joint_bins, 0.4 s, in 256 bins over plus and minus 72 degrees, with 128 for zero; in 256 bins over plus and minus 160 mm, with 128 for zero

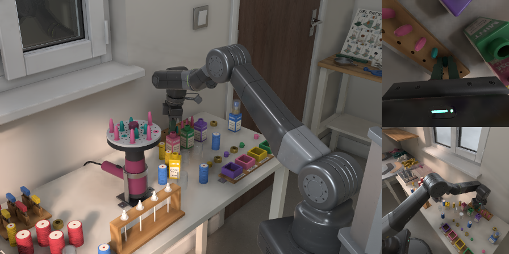R joints -23 70 37 6 70 -63, 749 241 33, 1 10 -99, -100 10 0, 11. Torso joints 424. Base. Camera -715 583 831, 85 -24 -46, -26 -96 2

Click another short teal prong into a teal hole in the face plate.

127 120 131 128 133 129 0 128 128 128 128
